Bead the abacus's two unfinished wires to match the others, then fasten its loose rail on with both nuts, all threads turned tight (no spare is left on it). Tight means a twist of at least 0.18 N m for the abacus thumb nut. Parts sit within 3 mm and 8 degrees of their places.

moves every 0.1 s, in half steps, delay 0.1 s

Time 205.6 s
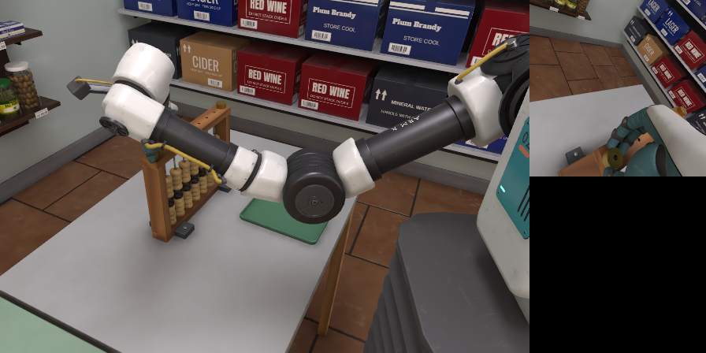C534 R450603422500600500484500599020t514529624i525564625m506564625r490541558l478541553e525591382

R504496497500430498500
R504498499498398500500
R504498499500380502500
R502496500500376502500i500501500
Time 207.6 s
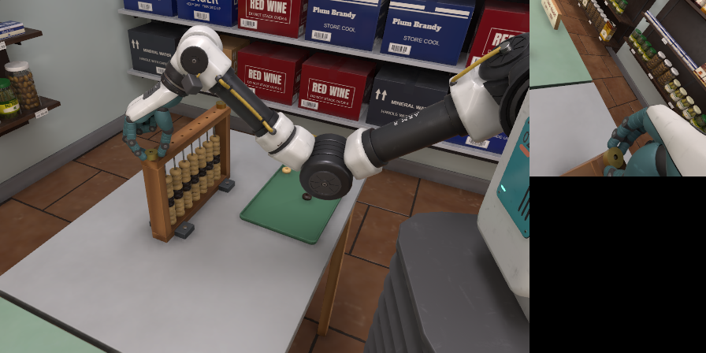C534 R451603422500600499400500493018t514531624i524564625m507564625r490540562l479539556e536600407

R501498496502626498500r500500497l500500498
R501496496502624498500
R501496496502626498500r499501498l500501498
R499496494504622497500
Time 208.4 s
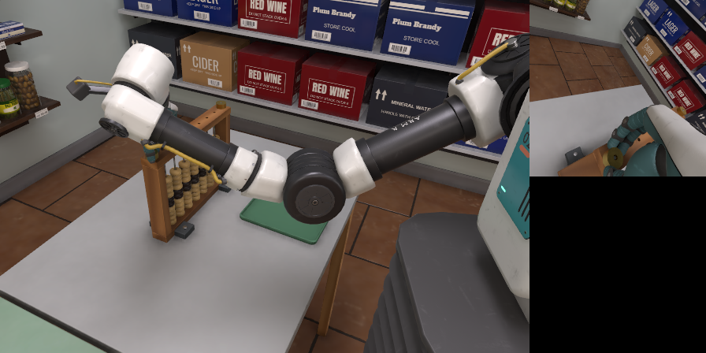C534 R450603422500600500484500599018t515531624i524563625m507564625r490540557l479540552e525591382

hold
hold
R501494496500500498500t501507498i499496499m500496498
R501494496500498498500t500499500i500499500m500499500
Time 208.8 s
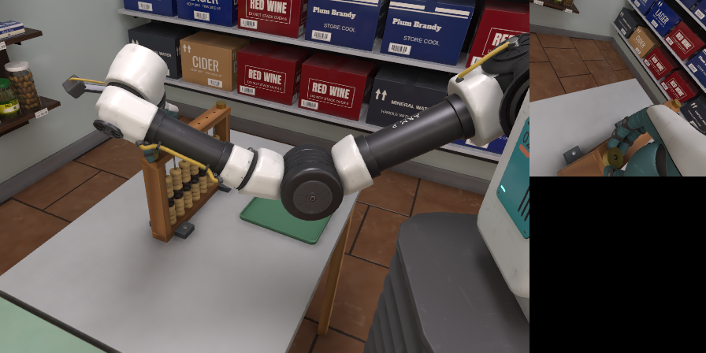C534 R450603422500600500489500599018t515531624i524564625m507564625r490542556l478541551e524589382

R501494496500484500500t500498500i500502500m500502500
R504494497500464500500t500497500i500503500m500503500
R504496497500428500500
R504496499500398500500t500498500
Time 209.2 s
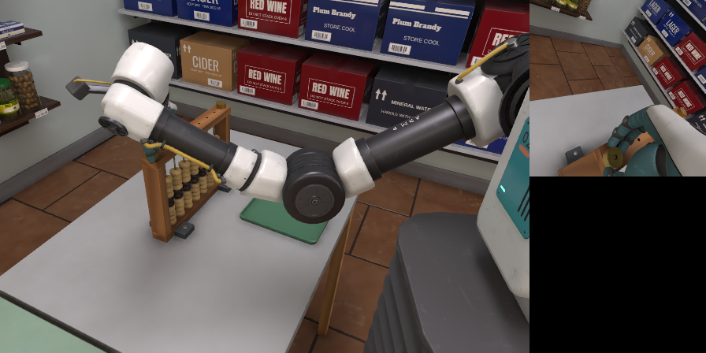C534 R451603422501600500474500597024t514528624i524567625m507567626r490542556l478541551e525591382

R504498499498380500500
R504496501498374502500
R502496502500374502500
R502496500500374502500r500499501l500500501
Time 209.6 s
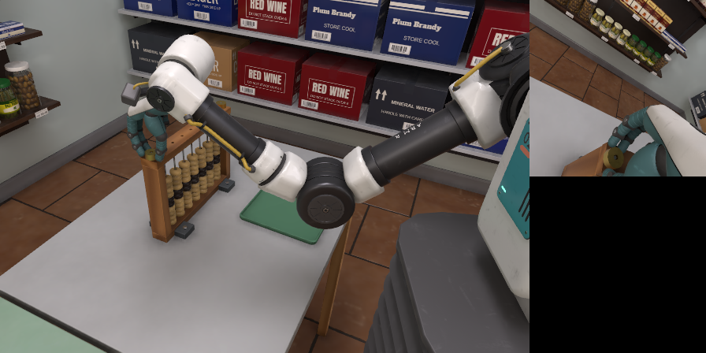C534 R451603422501600499414501550025t514527624i524567625m507568626r490542556l478541551e532600390

R502496500500374500500r500500503l500500503
R504496499498374500500t501499500r500499504l500499503
R502496500498374500500r500499507l501498505
R502496500496380501500t501504500i500495500m500494500r500499507l501498506
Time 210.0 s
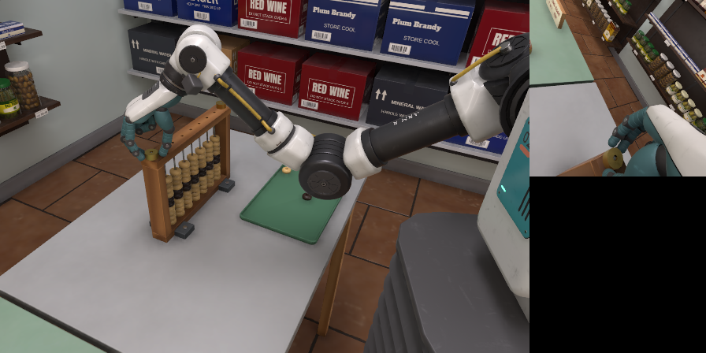C534 R451603422501600501405501469026t515526624i524567625m507568626r490541560l478540554e535599409

R502496500496406501500
R502496500498440500500i500495500m500494500
R504498497500484500500t500501500i499499500m500498499
R504498497500524500500t500507498i499497499m499496498r500500499l500501499
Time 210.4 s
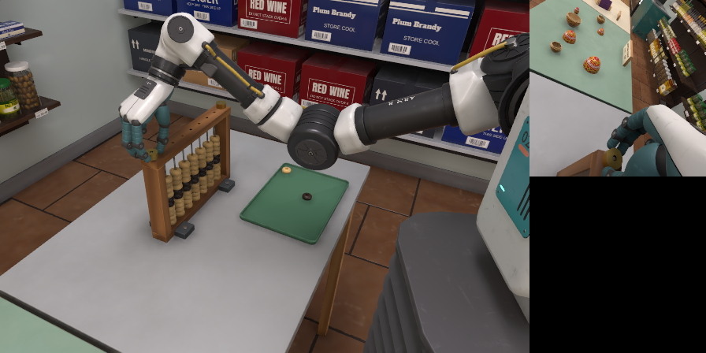C534 R450603422500600500435500424020t516528624i524564626m507564626r490540566l479539559e530588417

R504498497500570498500t500512497i499494498m499494497r500500497l501500497
R504498497500602498500t501514496i499493498m499493497l501500497
R504498497502620500500i499493498m500492497r500500497l501500497
R503498495502626500500r500500497l501500497
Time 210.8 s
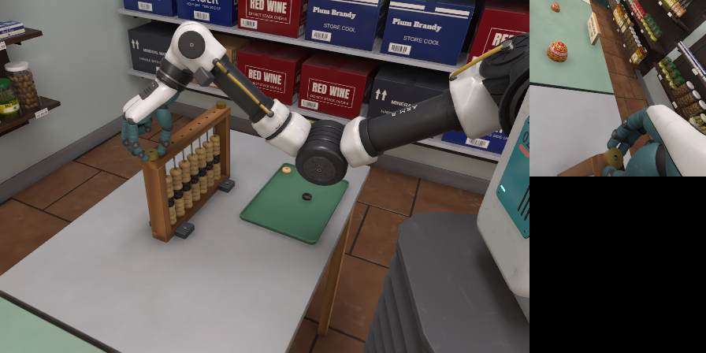C534 R451603422501600500404501471018t515530624i524563625m506564625r490540563l479539556e535598411

R501498496502626500500i499492498
R501496496502626500500r500500497l500500498
R501496496502626498500
R501496496502626498500i498493498r500501497l500501498
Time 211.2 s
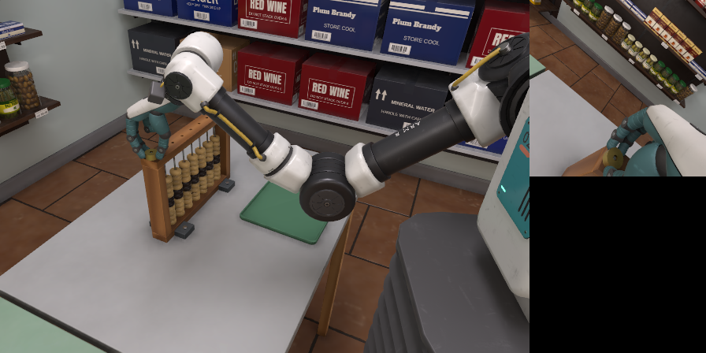C534 R451603422500600499415500552018t515530624i524563626m506564626r490540559l479539554e533601392

R501498496502626498500
R501496496504620497500t502510498i499495499m500494498
R501494496504594497500t500503499i500498499m500498499r500499501l500500501
R501494496502562498500t500499500i500501500m500501500l500499501
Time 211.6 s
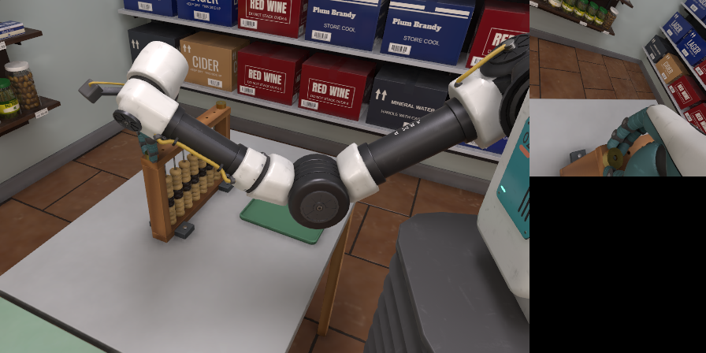C534 R450603422500600500469500595018t515530624i524563626m506564626r490541558l479540552e528595384

R503494495500516500500t500497500i500503500m500503500
R503494495500476500500t500497500i500503500m500503500
R504496497500430500500
R504498499498398500500t500499500
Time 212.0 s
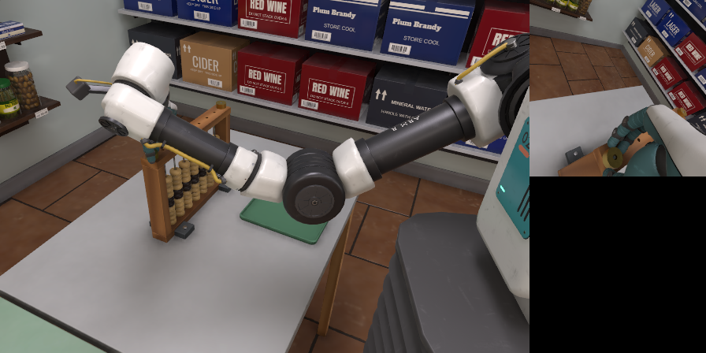C534 R450603422500600500474500597025t514527624i524566626m507567626r491540559l479539553e525591382

R504498499498380500500
R502496500500374500500t500501500
R502496500500374502500
R502496500500374502500
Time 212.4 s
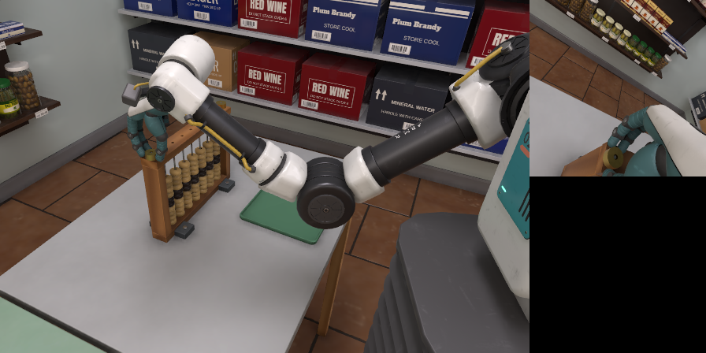C534 R451603422501600500414501550025t514527624i524567626m507568626r491540559l479539553e532600390

R502494500498374502500t501499500i500502500r500500503l500500502
R502494500498374500500i500501500r500500504
R502494500498374500500r500499503l500501504
R502496500498380500500t500504501i499494500m500494500r499500505l500500505
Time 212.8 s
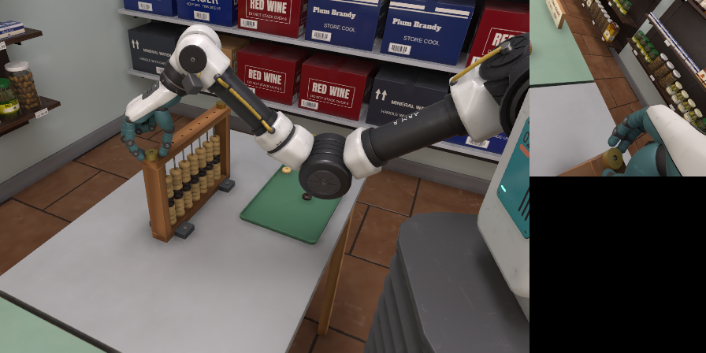C534 R451603422501600501405501470026t515526624i524568626m507568626r491540562l479539555e535599409

R502496498496404501500
R502496498496438501500t500505500i499494499m500494499
R504498497498484500500t500502499i500498499m500498499
R504498499500524500500t500508498i500496499m500496498r500501499l501500499
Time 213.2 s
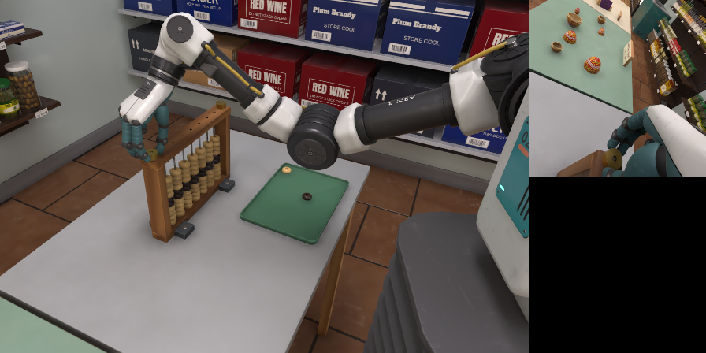C534 R450603422500600500436500423020t515528625i524563626m506563626r490540566l478539560e530588417

R504498499502570500500t501514496i499494498m500494497r500500497l501500497
R504498497502602498500t502516495i499492498m499492497
R503498495500622500500r500500497l501500497
R503496495500626500500t502514496m499491497r500500497l501500497
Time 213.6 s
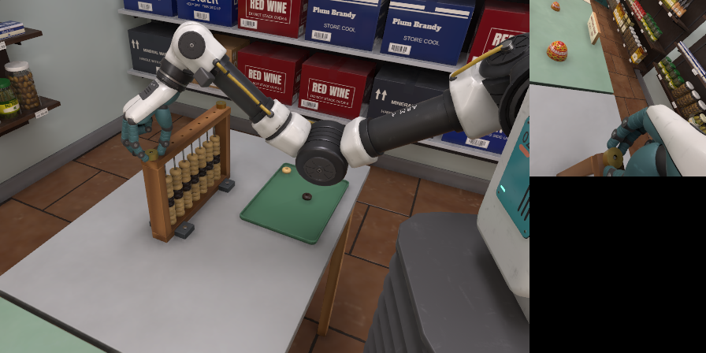C534 R451603422501600500404501472018t514531624i524563625m506564626r490540563l479539557e535598411

R501496496502626500500
R501496496502626498500r500500497l500500498
R501496494502626498500
R501496496504626497500r500501497l500500498
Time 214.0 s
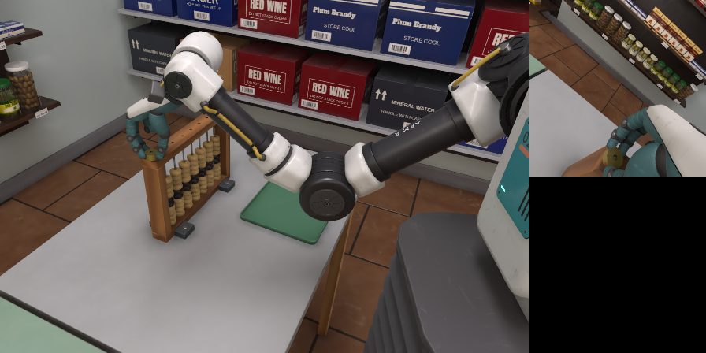C534 R451603422500600498415501553017t514530624i524563626m506563626r490539560l479539554e533601392

R501496496504624497500
R501496494504620497500
R501496496502594500500r500501499l500501499
R501496496502566500500
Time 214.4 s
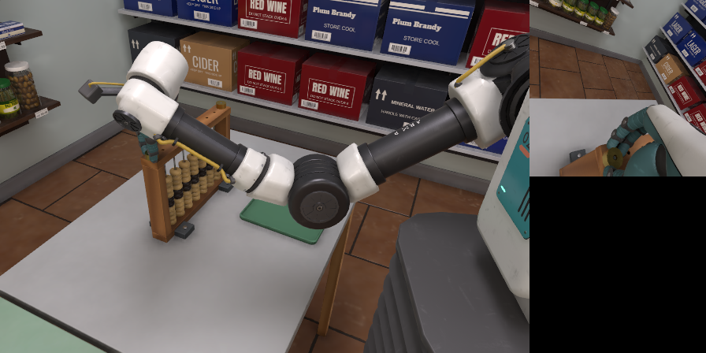C534 R450603422500600500469500595017t514530624i524563626m506563626r490540558l479539553e528595384

R501496496500532500500
R501496496500512498500t502512497i498493498m500493497r500501499l500501499
Rt502510497i498494498
Rt502512497i498493498r500501499l500501499
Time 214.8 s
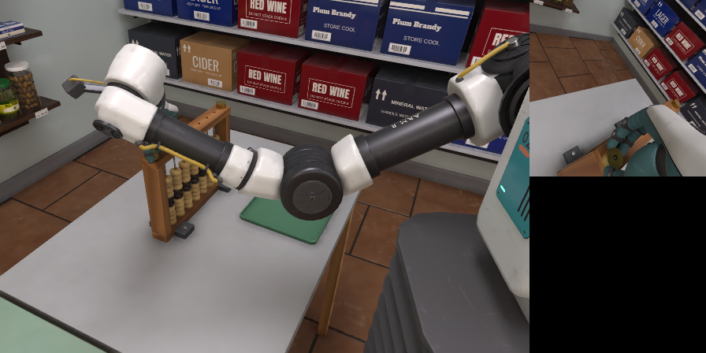C534 R450603422500600500489500599018t514530624i524563626m506563626r490541557l478541551e524589382

R503496495500500500500t502514496i499492498m500492497r499501499
Rt501507499i499496499m500496499r500501500
R503494495t500499500i500499500m500499500r500499500
R501494496500490500500t500497500i500502500m500502500
R503494495500476500500t500496500i500504500m500504500
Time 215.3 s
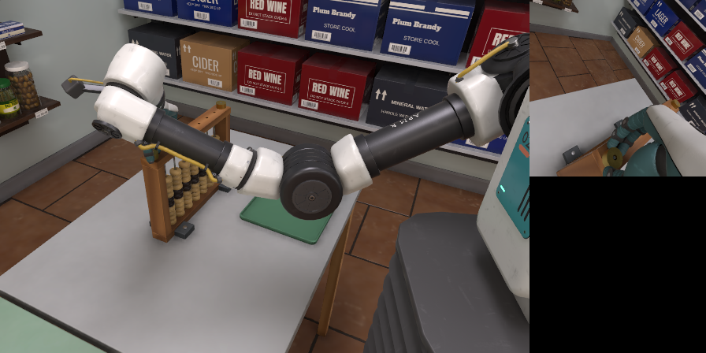C534 R450603422501600500489500599020t515529625i524564626m506564626r490542556l478541551e524589382

R503496495498446502500m500503499
R504496497498412502500t500498500
R504498499500386500500
R504496501500378500500
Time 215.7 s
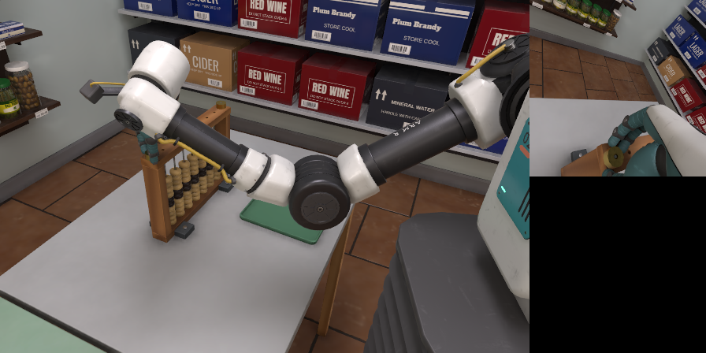C534 R451603422500600499441501581027t515526624i524568626m506568626r490541556l478541551e530598385

R502496502500376502500
R502496500500378502500
R502496500500378502500r500499502l501498504
R502496500500376500500r500500505l500499503
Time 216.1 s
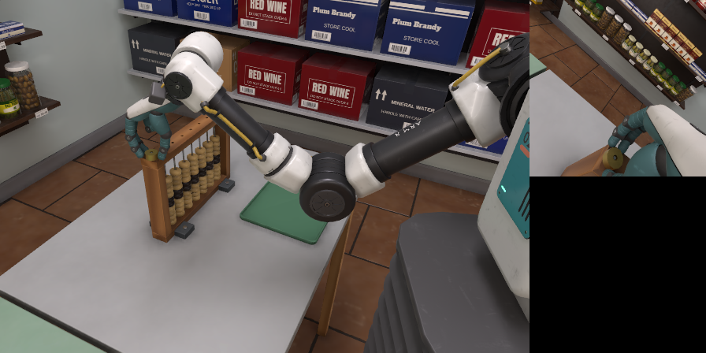C534 R451603422500600500401500513027t514526624i524568626m506568626r490541557l478541552e535601401

R502496500498376500500r500499505l501498506
R502496500498374500500
R502496500498388500500t501505500i500493500m500495500r500500506l501499505
R502496500498416500500l500500503
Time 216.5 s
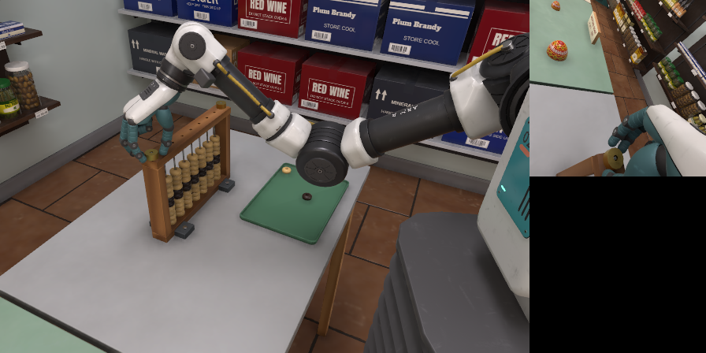C534 R451603423500600501423501437025t515527624i524567626m506567626r490540563l479539558e533592416

R502496498498458500500t500505500i500493499m500494500
R504498497498500500500t500502500i499496499m500499500
R504498497500542500500t500507498i499494498m500497498r500500499l500500499
R506498499500584498500t501513496i499493498m500495497r500500497l501500497
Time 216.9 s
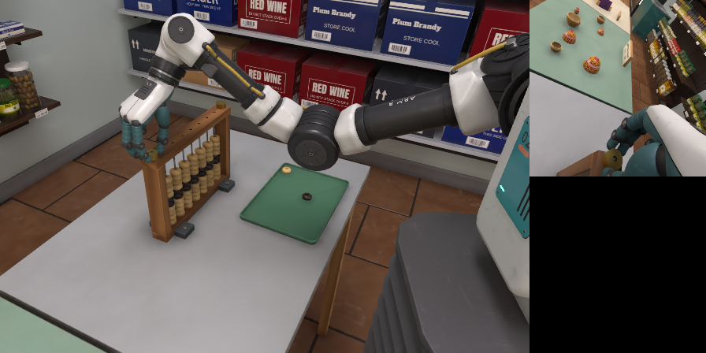C534 R451603422500600500428500431020t514529625i524563626m506564626r490540566l479539559e532590417

R504498497500612498500t502515495i499492497m500493497
R503498495500626500500r500500497l501501497
R501496496502626500500t503512496i498491497r500500497l501500497
R501496496502626500500l500500498
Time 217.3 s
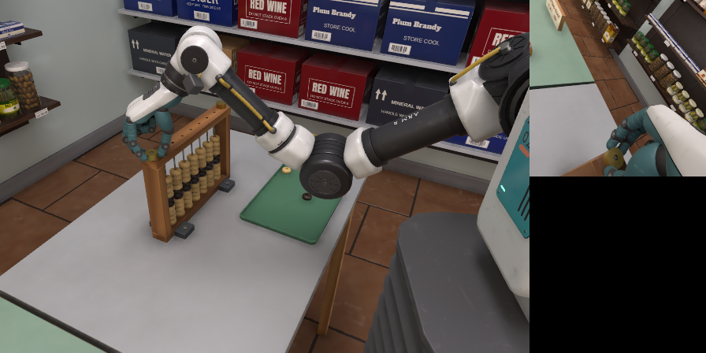C534 R451603422500600499400500490017t514531624i525562626m506564625r490540563l479539556e536599409

R501496496502626498500r500500497l500500498
R503496495502626498500
R501496496502626498500t504513497r500500497l500501498
R501496496502626498500
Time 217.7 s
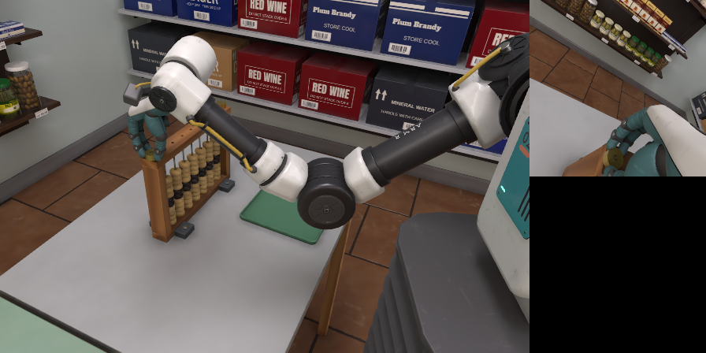C534 R451603422499600499433501575018t514530624i525562625m506564625r491540559l479540553e531599387

R503496495502612498500t502507499i499495499m500496499r500500499
R503494495502584498500t500501500i500499500m500499500r500500501l500499501
R503494495502544498500t499498500i500502500m500502500
R503494495502500498500t500497500i500503500m500504500
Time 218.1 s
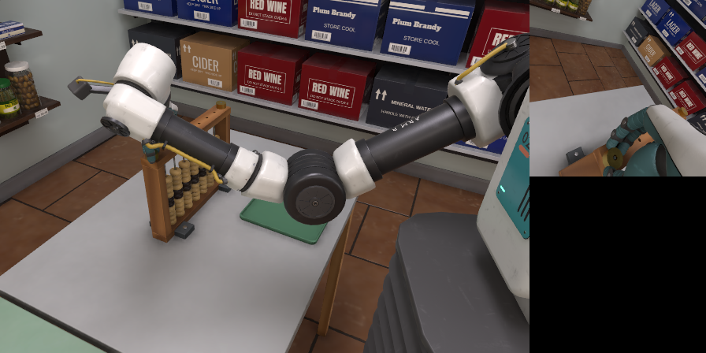C534 R450603422499600500485500599020t514529624i525564626m506565626r491540559l479539553e525591382

R503494495500458498500t500497499
R504496497500416500500t500499500
R502496500500390500500
R504498499500376500500i499500499m500499500
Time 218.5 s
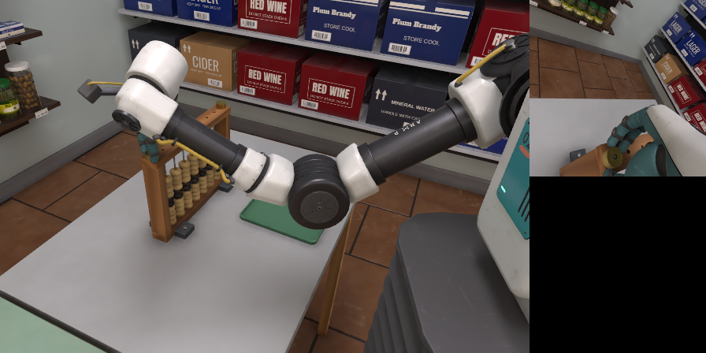C534 R451603422500600500452500588025t514527624i525566626m506568626r491540559l479539554e528595383

R502496500500374500500
R502496500500378502500i500502500r500500502l500500501
R502496500498378502500i500502500
R502496500498378500500t501499500i500501500r500500503l500500502
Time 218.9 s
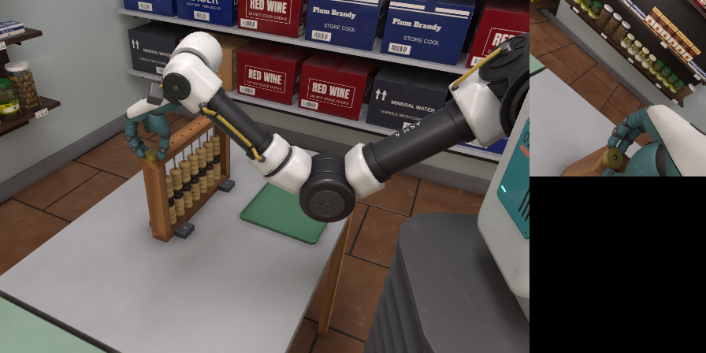C534 R451603422500600501401500514025t514527624i525568625m506567626r491540561l478539554e535601401

R502496500498376500500r499501503l501499502
R502494500498374500500r499500503l500500502
R502494500498384500500t501505500i499495500m500494500r500500504l500500504
R502496498496414501500t500505500r500500503
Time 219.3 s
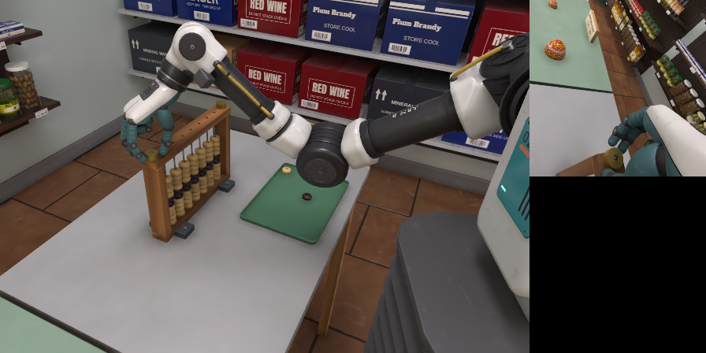C534 R451603423500600501421501438024t515527624i524567625m506566626r490540564l478539557e533592416

R502498498498452500500i499495500m500494499
R504498497498496500500t500499500i500495500m500500499
R504498497500538500500t500505498i500498499m500497498r500500499
R504498497500582500500t501511497i499497499m500494498r500500497l501501498
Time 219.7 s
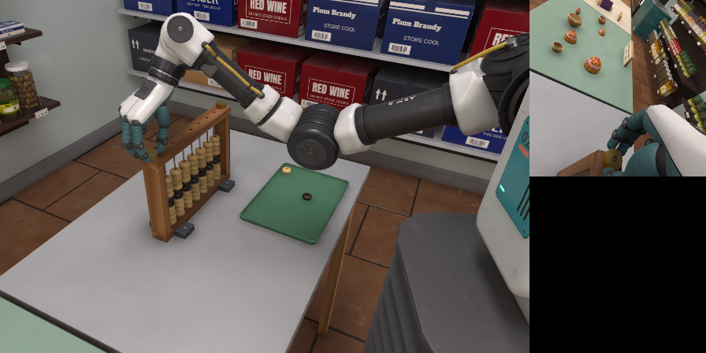C534 R451603422500600500429500430020t515528624i524563626m506564625r490540566l478539560e532590417

R504498497502610500500t502516496i499495498m500491497
R503496495500624500500t502513497r500500497l501501497
R503498495500626500500t502513497i499493498r500500497
R501498496500626500500r500500497l500500498
